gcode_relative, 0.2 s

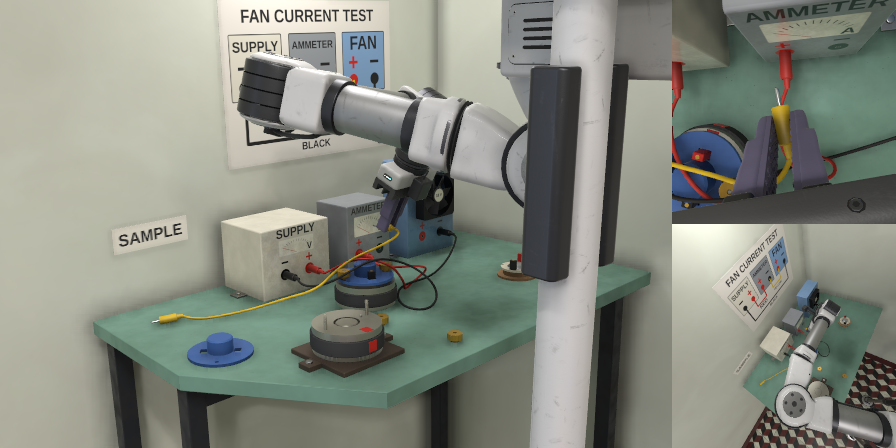R 729 -182 113, 42 9 -90, 19 -98 -1, 11. Base. Camera -249 675 435, 77 -59 -24, -61 -79 -3

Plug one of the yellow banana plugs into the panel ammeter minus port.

G91 G1 X11.6 Y-24.0 Z-30.1 A0.1 B0.1 C-3.9 S0.1
